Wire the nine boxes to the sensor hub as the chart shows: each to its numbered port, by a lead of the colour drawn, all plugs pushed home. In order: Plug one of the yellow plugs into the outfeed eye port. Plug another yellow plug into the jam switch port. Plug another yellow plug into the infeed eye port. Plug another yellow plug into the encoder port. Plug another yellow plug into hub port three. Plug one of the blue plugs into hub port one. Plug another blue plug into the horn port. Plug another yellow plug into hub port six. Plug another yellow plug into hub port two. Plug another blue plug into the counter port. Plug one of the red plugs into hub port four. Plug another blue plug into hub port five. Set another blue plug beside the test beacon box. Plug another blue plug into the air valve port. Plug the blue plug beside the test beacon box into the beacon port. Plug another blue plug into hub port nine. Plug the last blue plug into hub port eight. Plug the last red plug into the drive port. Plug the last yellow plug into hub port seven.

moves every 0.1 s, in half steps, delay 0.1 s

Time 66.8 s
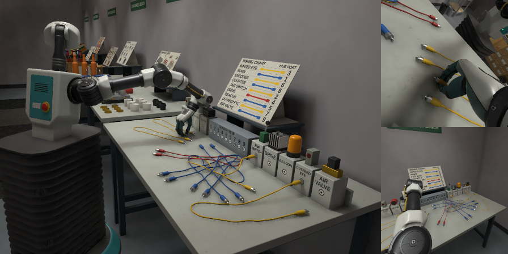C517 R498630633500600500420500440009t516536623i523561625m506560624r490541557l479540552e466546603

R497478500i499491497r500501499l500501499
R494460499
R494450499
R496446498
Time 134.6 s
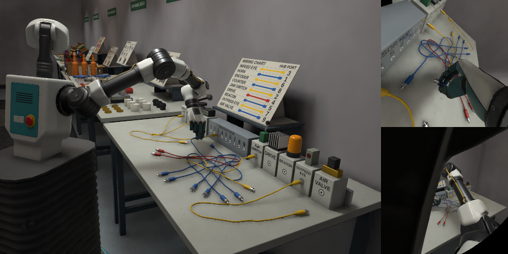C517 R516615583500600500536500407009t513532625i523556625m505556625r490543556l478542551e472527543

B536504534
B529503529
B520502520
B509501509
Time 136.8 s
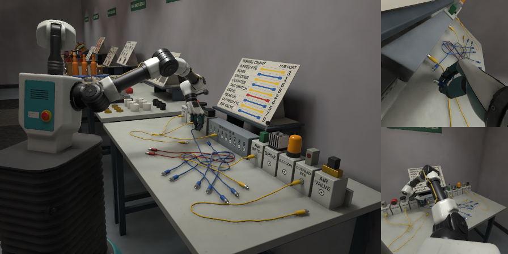C517 R517615617499600500543500410009t513532625i523555625m505557625r490543556l478542551e474530577

R532526511500506500500
hold
R499494498
hold
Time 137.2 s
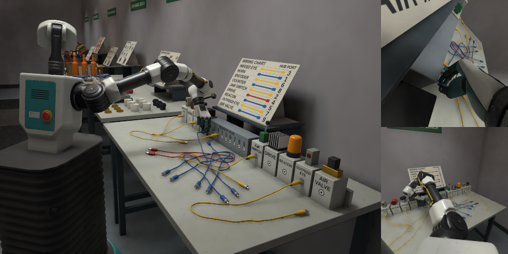C517 R524620620498600499539500408009t513532625i523555625m505557625r490543556l478542551e474537584

hold
hold
hold
R503496500498504501500
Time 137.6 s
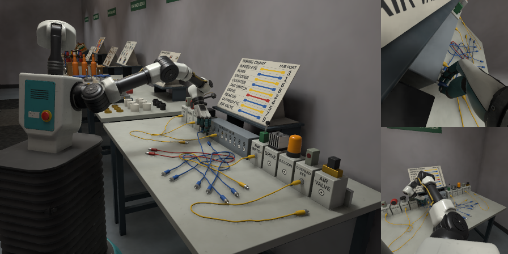C517 R524620620498600499539500408009t513532625i523555625m505557625r490543556l478542551e474537584

R510496503500506503500
R511498505500504503500
R508498504
R507496503
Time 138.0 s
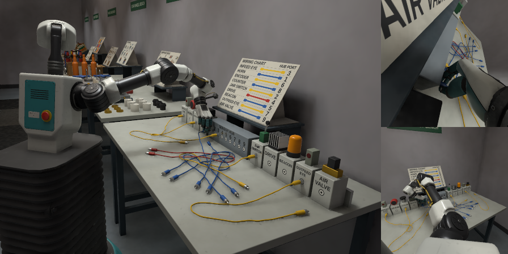C517 R526620621497600499536500407009t513532625i523555625m505557625r490543556l478542551e473539587

R507496503
Rt505524491i499490496
hold
hold
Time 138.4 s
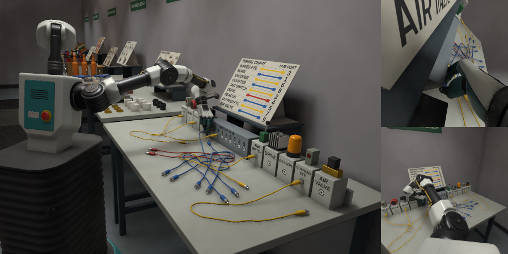C517 R528620621496600499536500407009t512532625i523555625m505557625r490543556l478542551e473541588

hold
Rt506523492m500487493
hold
hold
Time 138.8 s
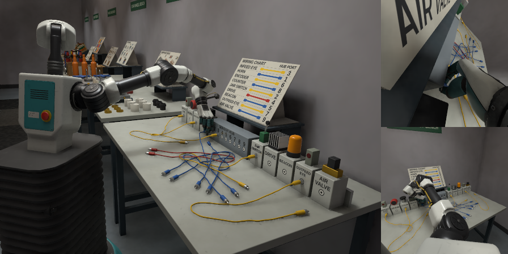C517 R528620621496600499536500407009t512532625i524555625m505557625r490543556l478542551e473541588

hold
hold
R503496500t507526490i497488495m500486492
R504494502t508528489i497487495m500485492
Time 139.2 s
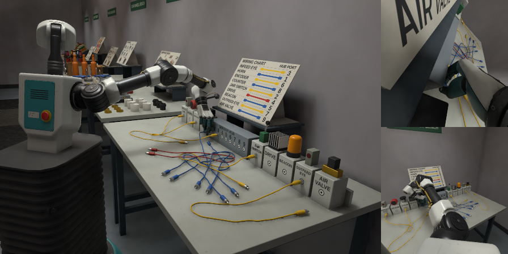C517 R528620621496600499536500407009t512532625i524555625m505557625r490543556l478542551e473541588

R507494503t508529489
R509496506
R512496506
R513496508
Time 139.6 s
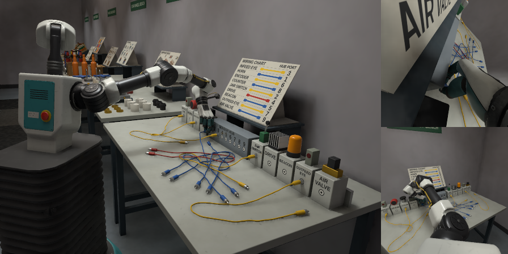C517 R528620621496600498536500407008t512532625i524554625m507557625r490543556l478542551e473542589

R509496506
R509496506t510529489
R509496506
hold
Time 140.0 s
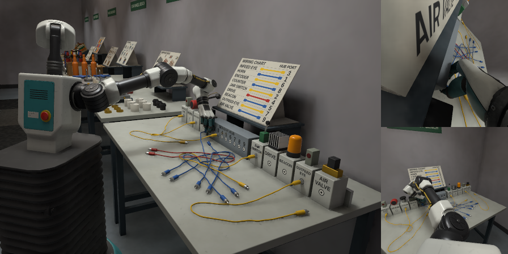C517 R529620622496600498536500407008t511532625i524554625m508557625r490543556l478542551e473544590

Rt512529488m498484491
hold
R504496502503500493500t507530488m496488494
R497496500504500492500
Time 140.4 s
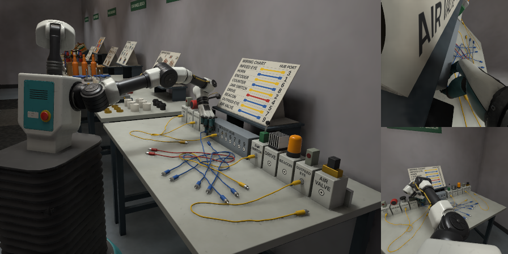C517 R529620622495600498536500407008t511532625i524554625m510556625r490543556l478542551e473544590

R493496497503500490500
R490496497503500493500
R490494497502500496500
R492494496
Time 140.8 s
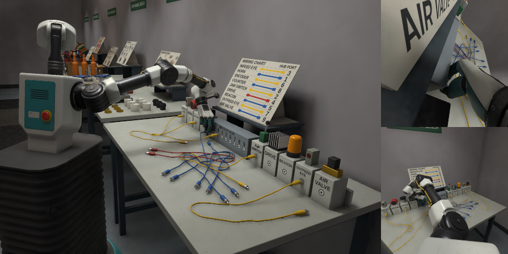C517 R529620622501600500536500407008t510533625i524555625m507557625r490543556l478542551e473540588

hold
hold
hold
hold
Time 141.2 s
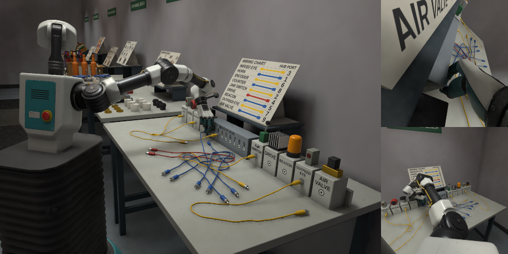C517 R529620622501600500536500407008t511533625i524555626m507557625r490543556l478542551e473539587

Rt506528489
R493496497t502514496i498494498m499494498
R493496500t500499500i500501500m500501500
Rt500498500i500502500m500502500
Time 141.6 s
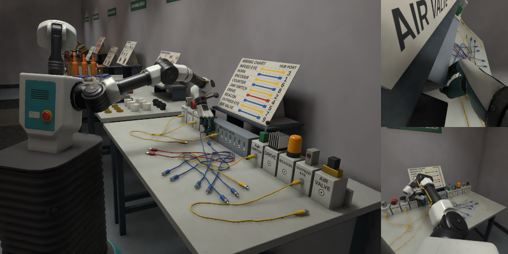C517 R529620622501600501536500407008t511532625i524555626m507557625r490543556l478542551e473539587

R493494500t500496500i500504500m500504500
R494480499t501493499i501510499m500508499r500498502l500499502
R490464497t502496500i500510499m500508500r500499503l500499503
R463456482500496500500t503499500i499506500m500504500r500498506l501498506
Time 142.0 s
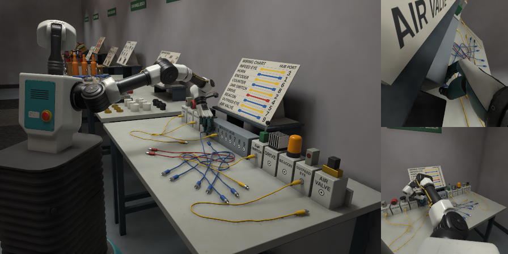C517 R528619622501600500536500407019t511528625i525561626m507562625r490543556l478541551e473539587

R430456466500492500500i499501500r500499504l501499504
R407468455498488501500t502502500m500499500l500500503
R402484454498488501500i500499500r500500502l500500502
R430496466498492501500
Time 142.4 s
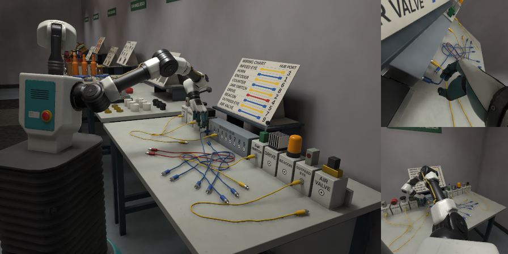C517 R519612618501600501540500408025t514527625i524567625m507567625r490541562l478540556e473528576

R467498484r500500502l501500502
Rr500500502
Rr500500502l501500501
Rl500499501
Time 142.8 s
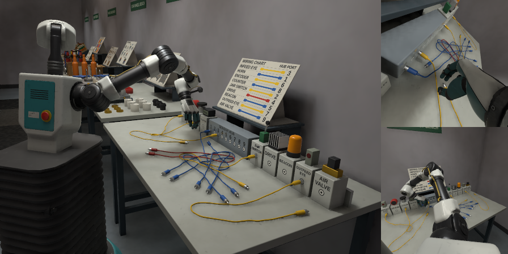C517 R508611612501600500544500410023t515528625i524566625m507566625r490541564l479540559e474525570

Rr500499501
hold
R498496501501496502500t500503500i500499500m500499500
R495496506501486502500t501509498i499496499m500497499r500500499l501500499
R491496516500470500500t500503499i500499500m500499500r500500501l501500500
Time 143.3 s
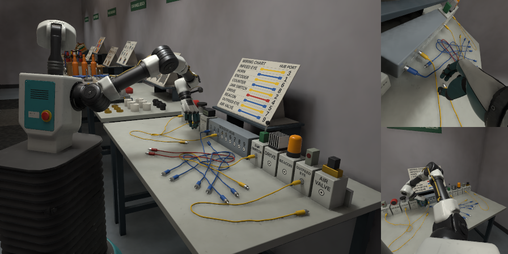C517 R508611613500600500545500411022t515528625i524566625m507566625r490540566l478539560e474525570

R485498528500448500500t500498500r500500501
R482498537500432500500
R480498541500422500500
R481498543502422499500
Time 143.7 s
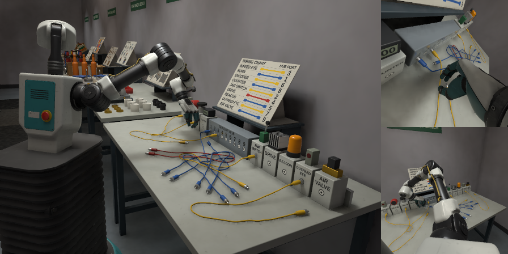C517 R506612618499600500571500430019t515530624i524564625m507565625r490540566l479539560e472522570

R480500541502422499500
R480498541500424500500
R480498541500424500500
R483498539500430500500
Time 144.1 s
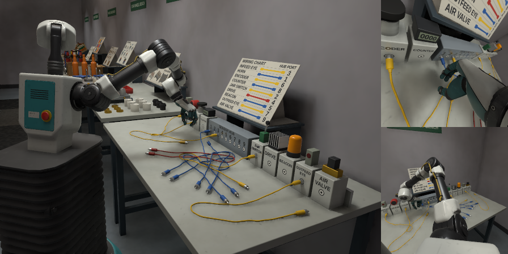C517 R502612627500600499598500478020t515529624i524565625m507565625r490540566l479539560e471519567

R485498528503448500500
R491498516503470500500
R495496506
R498496501500496500500
